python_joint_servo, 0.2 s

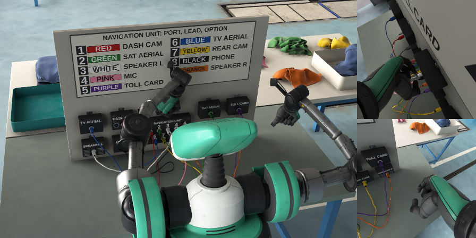R joints 145 93 -110 117 -99 91 -98, 456 -397 255, 11 40 -91, 62 -75 -25, 9, tips 18 30 107, 17 65 108, 6 43 74, -10 41 66, -21 39 60. L joints 117 -3 -97 44 -93 95 -39, 658 -24 237, 29 -41 -86, -4 -91 42, 9, tips 11 -31 105, 18 -64 108, 6 -45 65, -10 -42 57, -23 -41 51. Torso joints 203. Base. Camera -833 367 1272, 79 -23 -57, -25 -97 3
right.servo_j([2.528, 1.618, -1.915, 2.042, -1.720, 1.588, -1.708])
right.gripper.move(0.009)
right.move_thumb(0.018, 0.030, 0.107)
right.move_index(0.017, 0.065, 0.108)
right.move_middle(0.006, 0.043, 0.074)
right.move_ring(-0.010, 0.041, 0.066)
right.move_little(-0.021, 0.039, 0.060)
left.servo_j([2.039, -0.052, -1.694, 0.764, -1.615, 1.664, -0.673])
left.gripper.move(0.009)
left.move_thumb(0.011, -0.031, 0.105)
left.move_index(0.018, -0.064, 0.108)
left.move_middle(0.006, -0.045, 0.065)
left.move_ring(-0.010, -0.042, 0.057)
left.move_little(-0.023, -0.041, 0.051)
torso.move(0.203)
base.move(0.000, 0.000, 0.000)

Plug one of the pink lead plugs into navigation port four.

right.gripper.move(0.010)
right.move_index(0.018, 0.065, 0.108)
right.move_middle(0.006, 0.044, 0.074)
left.gripper.move(0.010)
left.move_thumb(0.016, -0.029, 0.106)
left.move_index(0.018, -0.065, 0.108)
left.move_middle(0.006, -0.045, 0.071)
left.move_ring(-0.010, -0.041, 0.061)
left.move_little(-0.021, -0.039, 0.056)
